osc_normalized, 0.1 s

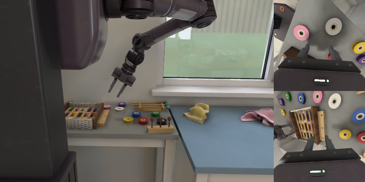R 446 -118 148, 1 50 -87, -1 -87 -50, 38. L 428 247 44, 0 0 -100, 87 49 0, 68. Camera -468 -228 411, 96 0 -27, 0 -100 1

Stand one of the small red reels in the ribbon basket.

[0.000, 0.000, 0.000, 0.000, 0.000, 0.000, 0.31, 0.049, -0.014, 0.009, 0.000, 0.001, -0.069, -0.24]
